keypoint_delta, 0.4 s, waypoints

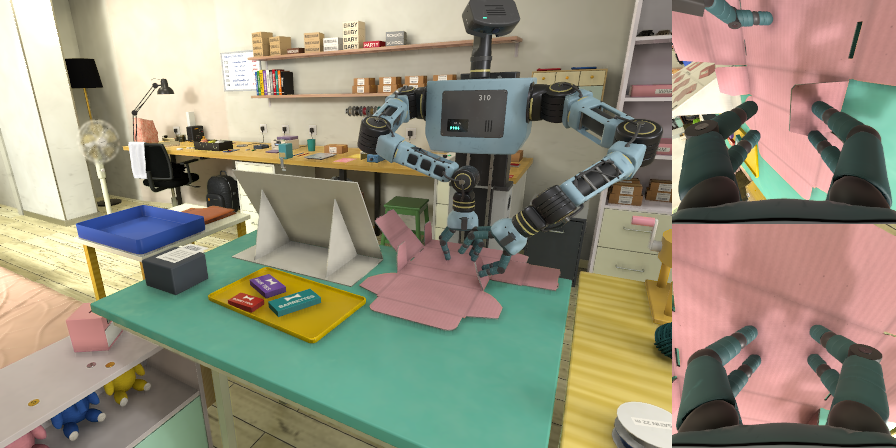R 345 476 1105, 0 100 -1, 98 0 -19, 54, tips 19 -35 131, 19 35 131, -19 35 131, -19 -35 131. L 332 419 944, -61 71 36, 61 70 -36, 55, tips 19 36 131, 19 -35 131, -19 -36 131, -19 37 131. Base. Camera 493, -1 32 95, 100 3 0

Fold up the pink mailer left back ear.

R498507499498500503507498502t500500500i500503501m500502501r500500501 L469538519489491505499494500t499498500i500499500m500500500r500499499 B500500500
